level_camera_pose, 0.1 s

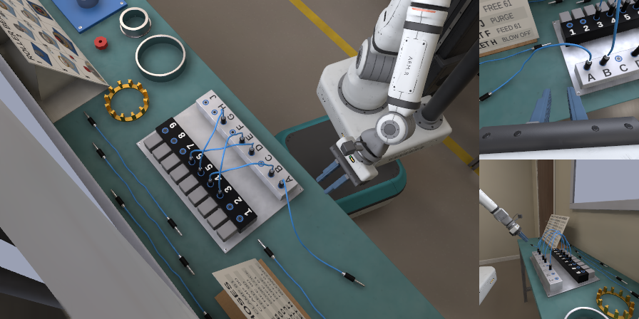R 233 1068 386, -56 77 -32, -47 2 88, 25. Base. Camera 1195, 2 92 39, 100 -2 0
R558767346444577468453502588025 B500500500

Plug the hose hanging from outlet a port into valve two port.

R566766336463588470464516592025
